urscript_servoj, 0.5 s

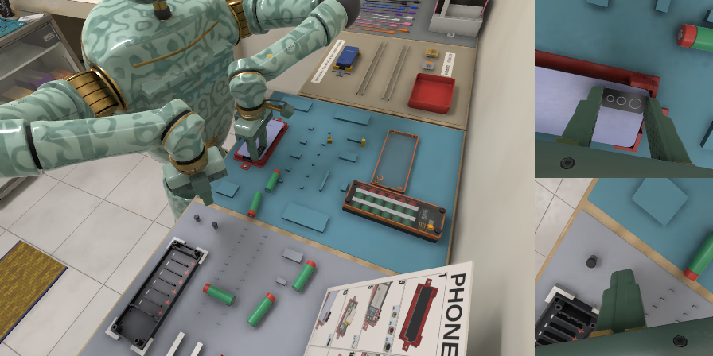R joints 143 47 -123 128 134 -86 120, 420 -199 72, 0 1 -100, 41 91 0, 0. L joints 118 14 -99 120 126 -94 -32, 377 7 33, 2 0 -100, 28 -96 1, 41. Torso joints 201. Base. Camera 814 -370 610, -47 43 -77, 74 66 -9
servoj([2.5006, 0.8199, -2.1465, 2.2346, 2.3389, -1.5015, 2.0917]) # right
rq_move(255) # right
servoj([2.0649, 0.2458, -1.7291, 2.0948, 2.1970, -1.6414, -0.5501]) # left
rq_move(159) # left
set_torso([0.201])
set_base([0.000, 0.000, 0.0000])

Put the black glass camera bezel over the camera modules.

servoj([2.0612, 0.2441, -1.7306, 2.0919, 2.1937, -1.6398, -0.5516]) # left
rq_move(124) # left
set_base([0.000, 0.000, -0.0003])
